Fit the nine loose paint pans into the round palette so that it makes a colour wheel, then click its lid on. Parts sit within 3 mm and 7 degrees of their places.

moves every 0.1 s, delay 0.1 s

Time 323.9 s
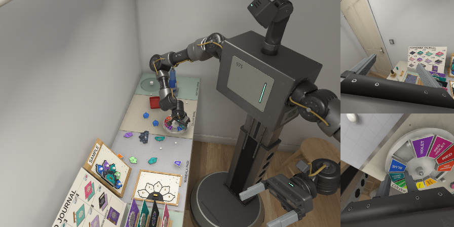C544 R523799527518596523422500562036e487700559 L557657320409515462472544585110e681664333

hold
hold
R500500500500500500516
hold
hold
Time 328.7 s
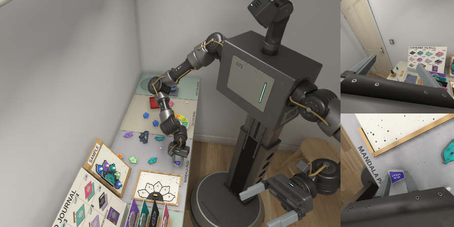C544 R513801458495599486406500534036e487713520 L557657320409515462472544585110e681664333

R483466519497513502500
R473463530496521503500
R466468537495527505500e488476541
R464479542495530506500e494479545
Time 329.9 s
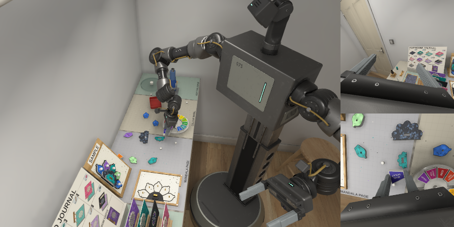C544 R497784505478597490483506598036e488693567 L557657320409515462472544585110e681664333

R528521535495520494500
R518523524496513497500
R507515511498506500500
R501508503
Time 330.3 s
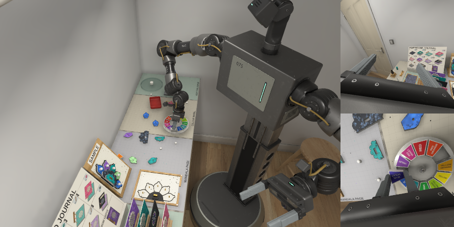C544 R508791520483598489513513598036e497689582 L557657320409515462472544585110e681664333

hold
hold
hold
hold
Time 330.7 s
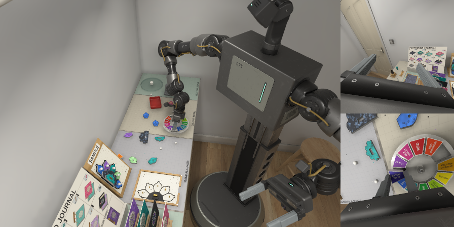C544 R508793521482598489515514598036e498690583 L557657320409515462472544585110e681664333

R500501500
R501503499500500499500
R501505499
R500506499
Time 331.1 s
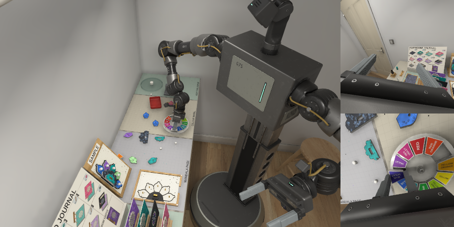C544 R509794520483598489515514598036e498691582 L557657320409515462472544585110e681664333

R500506500
R501506500
R501505501
R500504503
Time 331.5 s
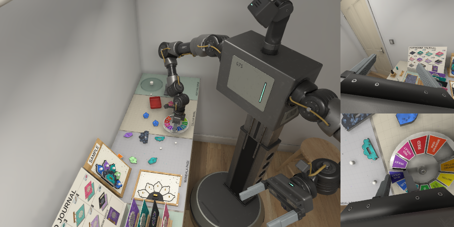C544 R509796520483598489515514598036e499692582 L557657320409515462472544585110e681664333

R500502504
R500501504502500500500
R501502503504500499500
R501503500507500498500
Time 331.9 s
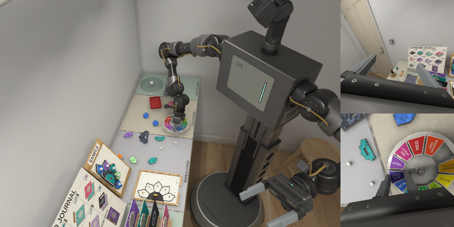C544 R509797522483598490515512598036e499692582 L557657320409515462472544585110e681664333

R500504499509500498500
R499504499508500499500
R499503499506500500500
hold
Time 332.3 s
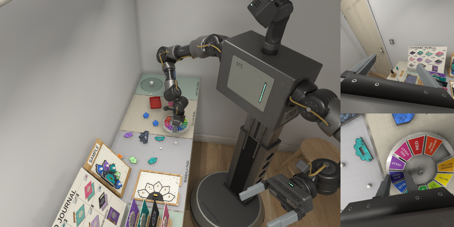C544 R509799522485599502515501599036e496698575 L557657320409515462472544585110e681664333

hold
hold
R500500500500500499510
hold
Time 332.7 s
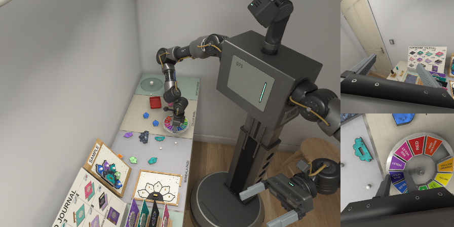C544 R509799522485599502515500599036e496698574 L557657320409515462472544585110e681664333

R500500499500500500500
hold
hold
hold
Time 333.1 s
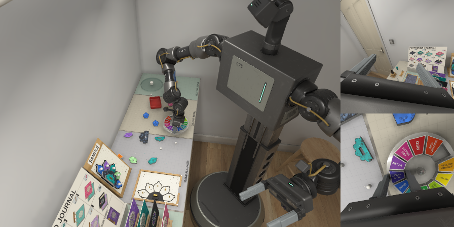C544 R509799521485599502515500599046e496698574 L557657320409515462472544585110e681664333

R499496500
R498489500
R490478494499501501500e489489496
R478468486498504503500
R464466476496506505500
